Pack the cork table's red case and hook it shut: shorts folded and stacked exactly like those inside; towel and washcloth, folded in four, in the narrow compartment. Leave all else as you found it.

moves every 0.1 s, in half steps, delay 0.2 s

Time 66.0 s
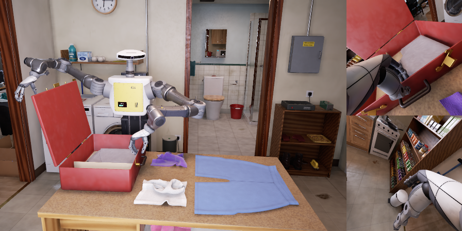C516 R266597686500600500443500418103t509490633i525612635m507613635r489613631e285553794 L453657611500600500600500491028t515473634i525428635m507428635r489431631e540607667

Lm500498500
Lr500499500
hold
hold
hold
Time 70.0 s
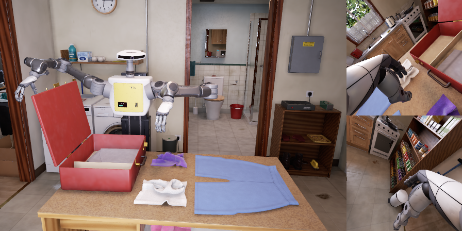C516 R266597686500600500443500418103t509490633i525612635m507613635r489613631e285553793 L486621611500600500527500596049t513482634i525417636m507416636r489416631e563583692

L518494501501480498500e502492501
hold
hold
hold
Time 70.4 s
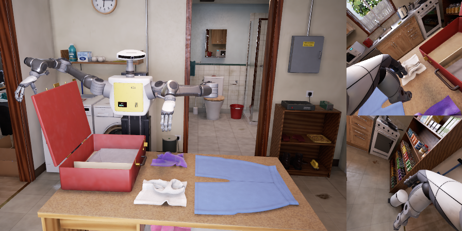C516 R266597686500600500443500418103t509490633i525612635m507613635r489613631e285553793 L492620611500600499508501600049t513482634i525417636m507416636r489416631e563581693

L501498502
hold
B498503500
B490510500
B480520500
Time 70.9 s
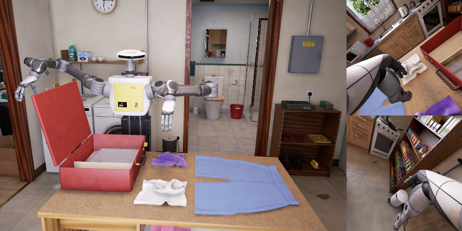C516 R266598686500600500443500418103t509490633i525612635m507613635r489613631e285553794 L492620611500600500508500600049t513482634i525417636m507416636r489416631e564581693

B470531500
B463539499
B458544499
B457545499
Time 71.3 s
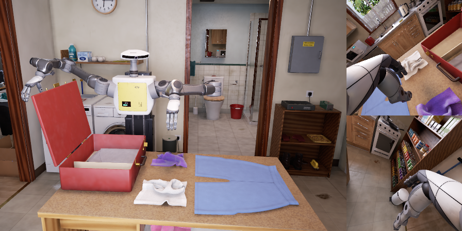C516 R278597696500600500443500418103t509490633i525612635m507613635r489613631e298553804 L504619621501600499508501600049t513482634i525417636m507416636r489416631e576581704

B459543500
B463538500
B471529500
B481519500
